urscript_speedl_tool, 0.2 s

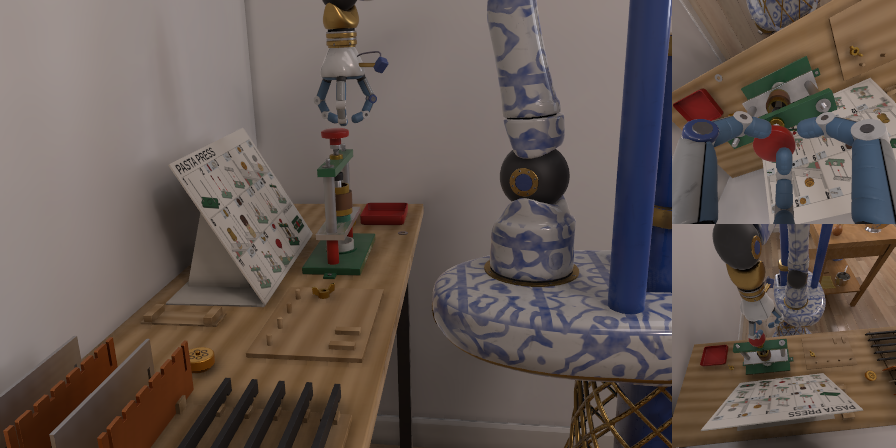R 9 181 1306, -1 100 1, -92 0 -40, 30, tips 0 -23 133, 20 12 133, -20 12 132. Base. Camera 1273, -1 29 96, 100 5 0

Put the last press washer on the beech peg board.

speedl(in_tool([0.098, 0.166, 0.043, -0.01, 0.00, 0.23]), a=5)
rq_move(201)
set_thumb([0.000, 0.000, 0.000])
set_index([0.000, 0.000, 0.000])
set_middle([0.000, 0.000, 0.000])
set_base([0.000, 0.000, 0.00])
